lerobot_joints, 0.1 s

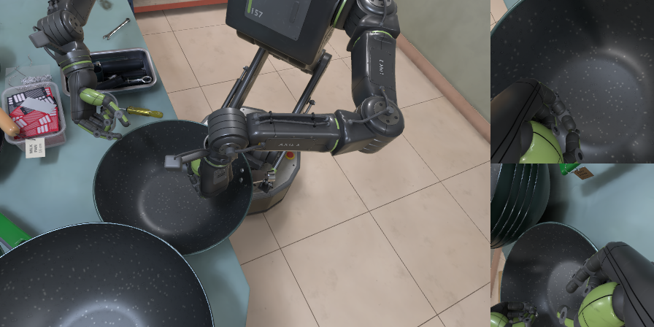R joints 67 50 -64 89 103 -52 83, 564 -117 181, -10 96 -26, 74 -10 -66, 8, tips 15 30 124, 15 63 125, 6 44 74, -9 40 66, -21 39 60. L joints 83 24 -82 77 87 -86 118, 535 44 104, -24 -66 -71, -34 -63 70, 0, tips 17 -37 106, 19 -54 108, 7 -44 66, -10 -41 59, -21 -40 54. Torso joints 274. Camera 849 244 750, -53 -15 -83, -48 86 16
{"right_j1.pos": 67.3, "right_j2.pos": 49.5, "right_j3.pos": -63.6, "right_j4.pos": 89.3, "right_j5.pos": 102.5, "right_j6.pos": -52.4, "right_j7.pos": 82.9, "right_grip.pos": 8, "right_thumb_x.pos": 14.8, "right_thumb_y.pos": 30.4, "right_thumb_z.pos": 124.4, "right_index_x.pos": 15.3, "right_index_y.pos": 62.6, "right_index_z.pos": 125.2, "right_middle_x.pos": 6.3, "right_middle_y.pos": 43.6, "right_middle_z.pos": 74.1, "right_ring_x.pos": -9.5, "right_ring_y.pos": 39.8, "right_ring_z.pos": 66.2, "right_little_x.pos": -21.3, "right_little_y.pos": 39.2, "right_little_z.pos": 59.9, "left_j1.pos": 83.3, "left_j2.pos": 24.4, "left_j3.pos": -81.9, "left_j4.pos": 77.3, "left_j5.pos": 87.3, "left_j6.pos": -86.5, "left_j7.pos": 117.9, "left_grip.pos": 0, "left_thumb_x.pos": 17.2, "left_thumb_y.pos": -37.0, "left_thumb_z.pos": 106.0, "left_index_x.pos": 18.9, "left_index_y.pos": -53.8, "left_index_z.pos": 107.7, "left_middle_x.pos": 6.8, "left_middle_y.pos": -43.6, "left_middle_z.pos": 66.2, "left_ring_x.pos": -10.2, "left_ring_y.pos": -41.3, "left_ring_z.pos": 59.5, "left_little_x.pos": -21.4, "left_little_y.pos": -40.3, "left_little_z.pos": 54.3, "t1.pos": 273.7}

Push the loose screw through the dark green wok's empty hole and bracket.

{"right_j1.pos": 65.1, "right_j2.pos": 46.6, "right_j3.pos": -61.3, "right_j4.pos": 85.5, "right_j5.pos": 106.4, "right_j6.pos": -52.0, "right_j7.pos": 74.1, "right_grip.pos": 8, "right_thumb_x.pos": 14.8, "right_thumb_y.pos": 30.7, "right_thumb_z.pos": 124.5, "right_index_x.pos": 15.3, "right_index_y.pos": 63.7, "right_index_z.pos": 125.4, "right_middle_x.pos": 6.2, "right_middle_y.pos": 43.5, "right_middle_z.pos": 74.1, "right_ring_x.pos": -9.5, "right_ring_y.pos": 39.8, "right_ring_z.pos": 66.2, "right_little_x.pos": -21.1, "right_little_y.pos": 39.3, "right_little_z.pos": 60.0, "left_j1.pos": 81.5, "left_j2.pos": 25.4, "left_j3.pos": -78.9, "left_j4.pos": 75.3, "left_j5.pos": 91.6, "left_j6.pos": -86.1, "left_j7.pos": 120.6, "left_grip.pos": 0, "left_thumb_x.pos": 17.4, "left_thumb_y.pos": -39.6, "left_thumb_z.pos": 104.9, "left_index_x.pos": 18.9, "left_index_y.pos": -52.3, "left_index_z.pos": 106.3, "left_middle_x.pos": 6.8, "left_middle_y.pos": -43.6, "left_middle_z.pos": 66.7, "left_ring_x.pos": -10.5, "left_ring_y.pos": -41.6, "left_ring_z.pos": 59.4, "left_little_x.pos": -20.9, "left_little_y.pos": -40.2, "left_little_z.pos": 54.1, "t1.pos": 273.7}
